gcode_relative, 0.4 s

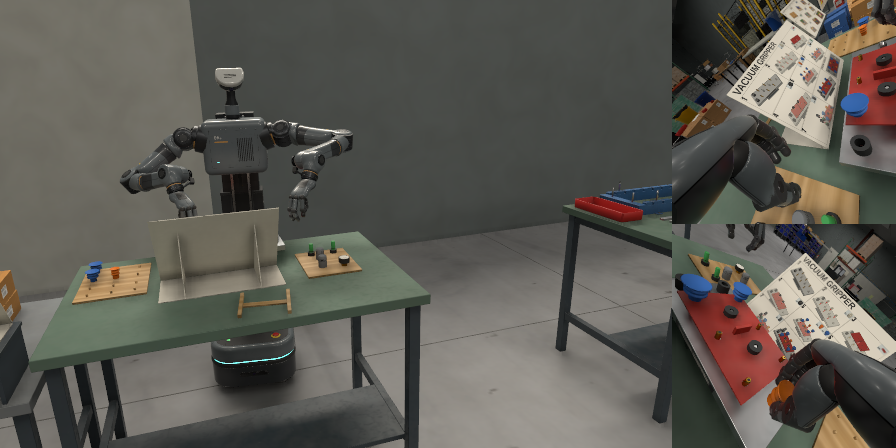R 510 -169 146, 1 0 -100, 85 53 1, 21, tips 17 27 123, 25 64 124, 6 65 125, -14 43 56. L 602 252 183, 1 0 -100, -82 58 -1, 38, tips 17 -20 124, 26 -74 125, 6 -74 125, -13 -41 66. Base. Camera 2417 167 692, -95 12 -29, 13 99 -4

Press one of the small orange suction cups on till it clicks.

T1 G91 G1 X-19.6 Y87.1 Z7.8 A0.2 B0.1 C7.3 S6.3
T2 G91 G1 X0.0 Y0.0 Z0.0 A0.0 B0.0 C0.0 S37.9
